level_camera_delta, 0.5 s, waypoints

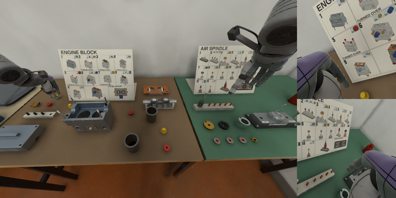R 335 219 286, 0 100 0, 87 0 50, 96, tips 15 -12 123, 21 106 124, 4 106 125, -12 107 122. L -452 331 362, -2 100 0, 36 0 -93, 13, tips 15 -27 124, 15 -66 125, 6 -43 74, -10 -40 66. Base. Head 0 45. Camera 1263, 0 71 71, 100 0 0

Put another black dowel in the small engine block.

R500500500t500500500i500500500m500500500r500500500 L369566468500570497499t500500500i499501500m500500500r500500500 E500500
